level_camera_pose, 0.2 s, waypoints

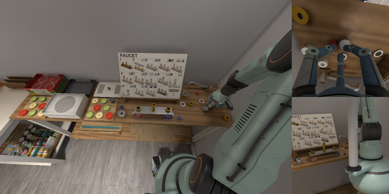R 460 616 354, -1 100 -1, -90 -1 43, 22, tips 0 -22 146, 15 9 146, -15 9 146. Base. Camera 689, 0 82 57, 100 0 0
R615654338499600499410499543022t500500500i500500500m500500500 B500500500

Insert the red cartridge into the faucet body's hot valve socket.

R621655340499600499410500543024t500502501i503502501m498502501
